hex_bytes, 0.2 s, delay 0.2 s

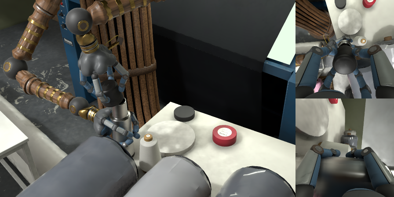R -122 882 1076, 82 15 -56, -31 -70 -64, 38, tips 0 -32 173, 20 -3 170, -3 25 171, -24 2 170. L -191 675 1086, 18 97 14, 98 -16 -14, 70, tips 0 44 178, 44 -1 178, 0 -46 178, -46 0 178. Camera 1011, -4 55 83, 100 8 0

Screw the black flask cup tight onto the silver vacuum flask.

800800800800800800E1780080080080080080080080080080080080081E817838800800800B70800800800800800800800800800800800800
